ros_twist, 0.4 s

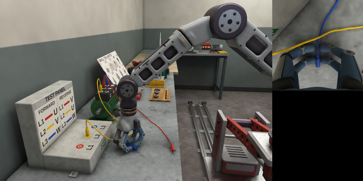R 403 -634 -3, 0 0 -100, -80 60 0, 10, tips 19 -14 130, 18 12 130, -18 13 131, -18 -13 131. Base. Camera 1052 -494 458, -93 -16 -32, -16 99 -1

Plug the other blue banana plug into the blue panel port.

twist: {linear: {x: 0.000, y: 0.000, z: 0.000}, angular: {x: 0.00, y: 0.00, z: 0.00}}
gripper: {position: 0.000}
thumb: {thumb_x: 0.000, thumb_y: 0.012, thumb_z: 0.000}
index: {index_x: 0.000, index_y: -0.014, index_z: 0.000}
middle: {middle_x: 0.000, middle_y: 0.010, middle_z: 0.001}
ring: {ring_x: 0.000, ring_y: -0.010, ring_z: 0.003}
cmd_vel: {linear: {x: 0.000, y: 0.000}, angular: {z: 0.000}}
